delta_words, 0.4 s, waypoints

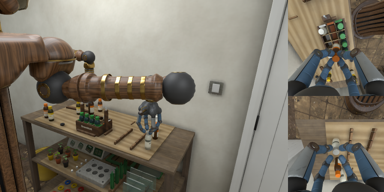R 52 521 987, 0 100 0, -31 0 95, 35, tips 0 -28 179, 27 0 179, 0 27 179, -27 0 179. L -344 429 1219, 1 100 0, 5 0 -100, 19, tips 0 19 178, 19 0 179, 0 -20 178, -19 0 179. Base. Camera 1497, 1 30 95, 100 -5 0

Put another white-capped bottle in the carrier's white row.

R down 15 near 1 tipaway 0 open 1t500500500i500500500m500500500r500500500 L down 40 tipaway 0 close 15t500488494i479500488m500519489r521499488 B500500500
